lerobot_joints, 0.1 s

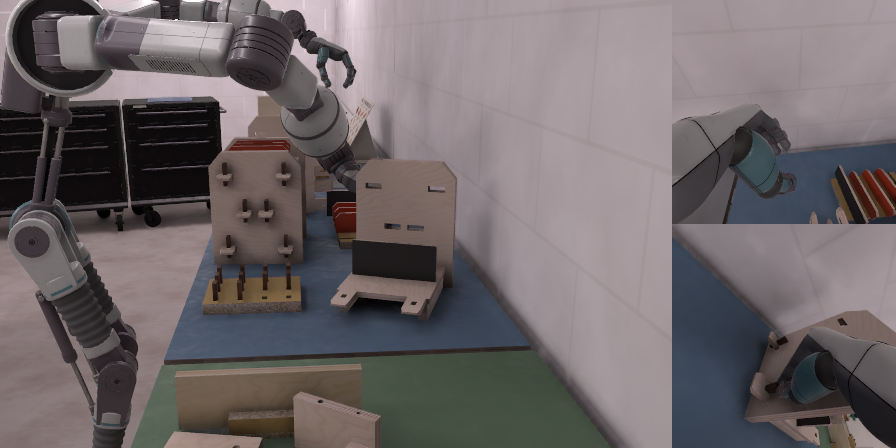R joints 102 40 -125 96 44 -92 99, 694 -376 95, -20 -48 -85, 79 -60 15, 0, tips 20 51 153, 25 66 155, 9 55 80. L joints 129 60 -122 85 117 -38 22, 809 357 416, 0 -47 -88, -100 2 -1, 42, tips 21 -27 153, 34 -89 154, 9 -89 154. Torso joints 542. Base. Camera 170 -1879 565, 26 93 -26, 96 -27 -1
{"right_j1.pos": 102.4, "right_j2.pos": 40.3, "right_j3.pos": -124.7, "right_j4.pos": 95.8, "right_j5.pos": 43.5, "right_j6.pos": -92.0, "right_j7.pos": 99.2, "right_grip.pos": 0, "right_thumb_x.pos": 19.9, "right_thumb_y.pos": 51.1, "right_thumb_z.pos": 153.3, "right_index_x.pos": 24.8, "right_index_y.pos": 65.8, "right_index_z.pos": 155.4, "right_middle_x.pos": 8.6, "right_middle_y.pos": 55.2, "right_middle_z.pos": 80.1, "left_j1.pos": 128.6, "left_j2.pos": 59.6, "left_j3.pos": -121.8, "left_j4.pos": 85.4, "left_j5.pos": 117.3, "left_j6.pos": -37.9, "left_j7.pos": 22.0, "left_grip.pos": 35, "left_thumb_x.pos": 20.9, "left_thumb_y.pos": -26.6, "left_thumb_z.pos": 153.3, "left_index_x.pos": 33.8, "left_index_y.pos": -89.0, "left_index_z.pos": 154.4, "left_middle_x.pos": 9.5, "left_middle_y.pos": -88.8, "left_middle_z.pos": 154.1, "t1.pos": 541.8, "forward.pos": 0.0, "left.pos": 0.0, "turn_left.pos": 0.0}

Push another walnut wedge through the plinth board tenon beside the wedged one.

{"right_j1.pos": 101.9, "right_j2.pos": 40.4, "right_j3.pos": -124.9, "right_j4.pos": 95.4, "right_j5.pos": 43.6, "right_j6.pos": -91.2, "right_j7.pos": 99.0, "right_grip.pos": 0, "right_thumb_x.pos": 20.9, "right_thumb_y.pos": 52.6, "right_thumb_z.pos": 153.0, "right_index_x.pos": 24.9, "right_index_y.pos": 63.7, "right_index_z.pos": 154.4, "right_middle_x.pos": 8.6, "right_middle_y.pos": 54.2, "right_middle_z.pos": 88.1, "left_j1.pos": 128.8, "left_j2.pos": 59.4, "left_j3.pos": -121.7, "left_j4.pos": 85.3, "left_j5.pos": 117.2, "left_j6.pos": -38.0, "left_j7.pos": 22.1, "left_grip.pos": 35, "left_thumb_x.pos": 21.1, "left_thumb_y.pos": -26.6, "left_thumb_z.pos": 153.3, "left_index_x.pos": 33.8, "left_index_y.pos": -89.0, "left_index_z.pos": 154.4, "left_middle_x.pos": 9.7, "left_middle_y.pos": -88.6, "left_middle_z.pos": 154.8, "t1.pos": 540.8, "forward.pos": 0.1, "left.pos": 0.0, "turn_left.pos": 0.0}
